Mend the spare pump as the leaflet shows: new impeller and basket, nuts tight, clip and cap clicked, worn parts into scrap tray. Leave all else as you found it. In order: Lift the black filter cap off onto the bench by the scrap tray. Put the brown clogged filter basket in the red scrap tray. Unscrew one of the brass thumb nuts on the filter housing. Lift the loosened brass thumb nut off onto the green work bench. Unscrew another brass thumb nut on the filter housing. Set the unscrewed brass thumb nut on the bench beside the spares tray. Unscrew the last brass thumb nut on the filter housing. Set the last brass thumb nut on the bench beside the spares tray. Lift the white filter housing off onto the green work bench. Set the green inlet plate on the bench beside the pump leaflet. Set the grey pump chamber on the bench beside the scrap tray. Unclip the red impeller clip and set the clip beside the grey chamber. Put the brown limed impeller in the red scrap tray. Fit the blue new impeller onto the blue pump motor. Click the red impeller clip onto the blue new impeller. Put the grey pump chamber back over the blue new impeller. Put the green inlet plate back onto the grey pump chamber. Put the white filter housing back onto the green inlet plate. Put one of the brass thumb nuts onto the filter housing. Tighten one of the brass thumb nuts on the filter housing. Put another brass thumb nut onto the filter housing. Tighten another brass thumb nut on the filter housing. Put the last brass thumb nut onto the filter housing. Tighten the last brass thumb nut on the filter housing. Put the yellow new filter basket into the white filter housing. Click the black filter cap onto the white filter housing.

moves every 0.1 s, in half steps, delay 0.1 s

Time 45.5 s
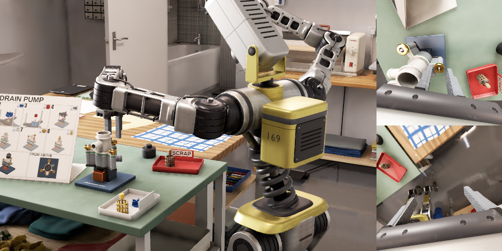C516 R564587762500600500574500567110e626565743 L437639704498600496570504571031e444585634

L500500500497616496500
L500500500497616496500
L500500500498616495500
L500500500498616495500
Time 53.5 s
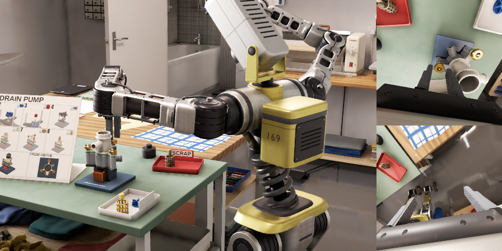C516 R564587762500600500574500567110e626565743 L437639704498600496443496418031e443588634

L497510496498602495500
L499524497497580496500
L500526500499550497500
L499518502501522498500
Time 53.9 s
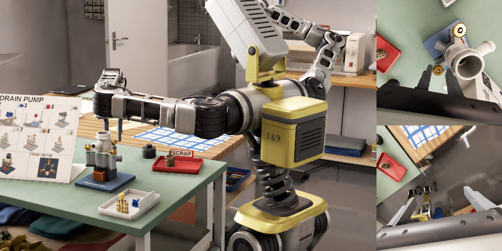C516 R565587762500600500574500567110e626565743 L436642703498600496404497473031e443590634

hold
hold
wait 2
L500500500500500500469
hold
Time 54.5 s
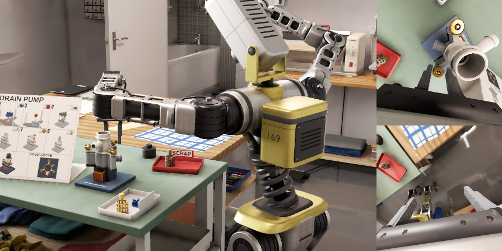C516 R564587762500600500574500567110e626565743 L436643703498600496403497478031e443591633

hold
hold
L498500499499474502500
L498500499500430504500e501492503
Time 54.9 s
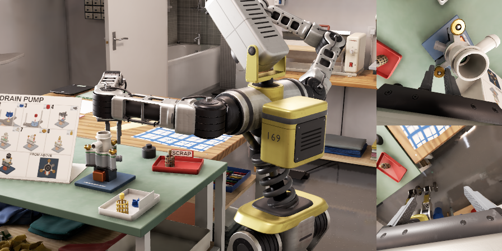C516 R565587762500600500574500567110e626565743 L437643704499600496403498476023e443591634

L498500499501398507500
L498500499500388509500
L496500498500388509500
L496500498501390507500
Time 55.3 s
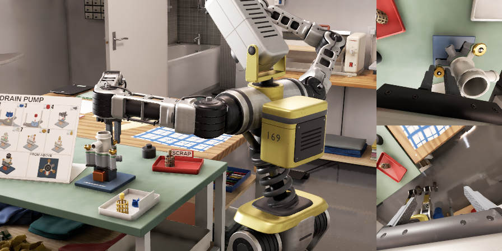C516 R564587762500600500574500567110e626565743 L437643704499600496446497416023e443590634

L496500498499388506500
L496498498499388506500
L496498498499388506500
L497498496499388506500e502488501
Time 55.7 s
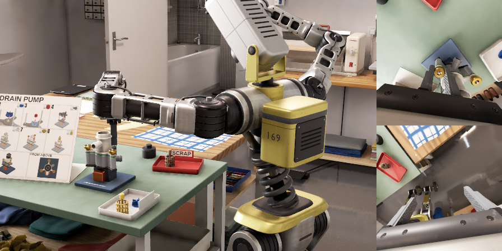C516 R565587762500600500574500567110e626565743 L437643704499600497526497404023e443590634

L497498496499388506500
L497498496499388506500
L497498496501388507500
L497498496501388507500
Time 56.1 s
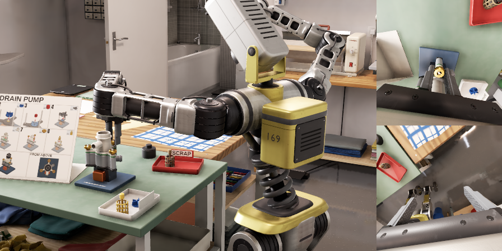C516 R564587763500600500574500567110e626565743 L437643704499600496584499446023e443589634

L497500496501388507500
L497500496501388507500
L497500496501388507500
L499500497501388507500
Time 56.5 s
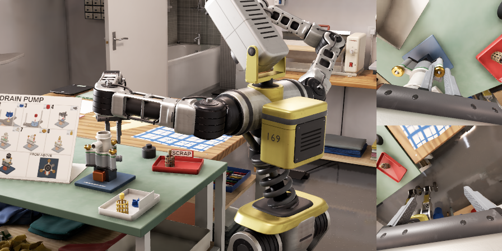C516 R564587762500600500574500567110e626565743 L437643704499600496593502538023e443589634

L499500497500388509500
L499500497498388508500
L499500497499388506500
L499500497499388506500e502488501
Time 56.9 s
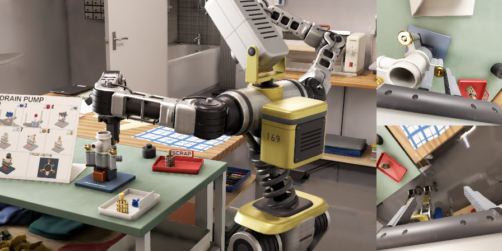C516 R564587762500600500574500567110e626565743 L436643704499600497533503594023e443589633

L499500497499388506500
L499500497499388506500
L499500497499388506500
L499498497499388506500
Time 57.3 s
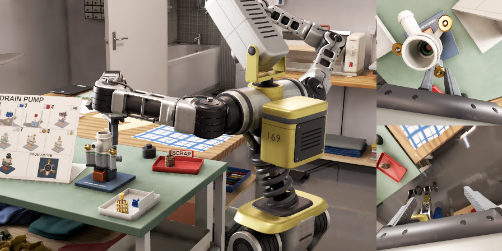C516 R564587762500600500574500567110e626565743 L436643704498600497451502587023e443587633

L499500497500414504500
L498500499501458503500
L498500499500490500510
L498500499500500500508
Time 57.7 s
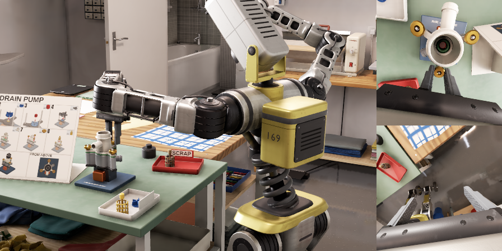C516 R565587762500600500574500567110e626565743 L436643704498600496415501553023e444587634

hold
hold
L502490501500526500500
L500474500499572497500
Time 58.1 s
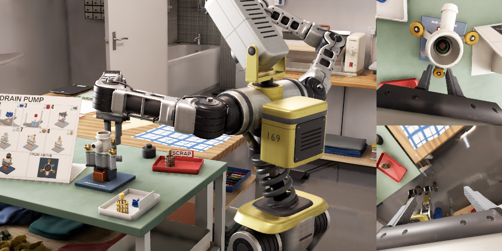C516 R564587762500600500574500567110e626565743 L436643703498600496417501555031e444587634

L500472500498606495500
L500486500498616495500
L501498503498616495500
L501500503497616496500
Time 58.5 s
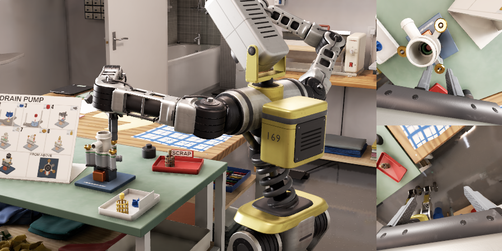C516 R564587762500600500574500567110e626565743 L436639704498600496479503598031e444586634

L501500503497616496500
L502500501496616494500
L500500500496616494500
L500500500498616495500
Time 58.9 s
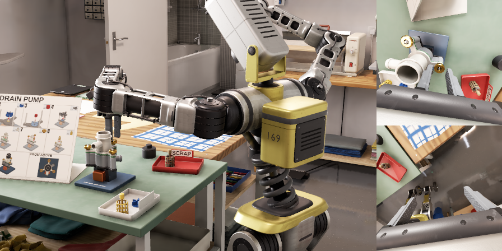C516 R564587762500600500574500567110e626565743 L437639704498600495562505578031e444587634

L500500500498616495500e500498496
L500500500498616495500
L500500500498616495500
L500502500498616495500
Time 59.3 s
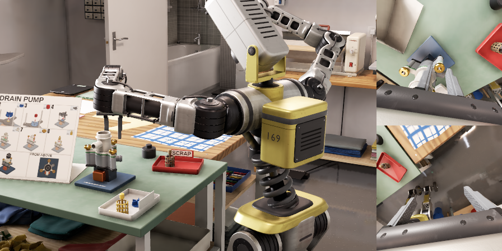C516 R564587762500600500574500567110e626565743 L437639704498600496600502502031e444587634

L500500500498616495500
L500500500498616495500
L500500500498616495500
L500500500498616495500
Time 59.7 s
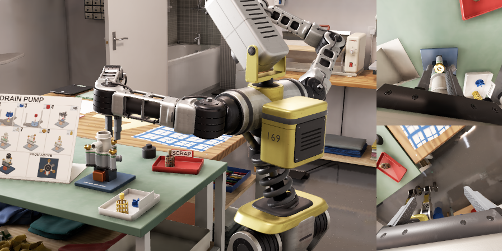C516 R564587762500600500574500567110e626565743 L437639704498600496566498424031e444588634

L500500500497616496500
L500500500495616496500
L500500500496616494500
L500500500498616495500
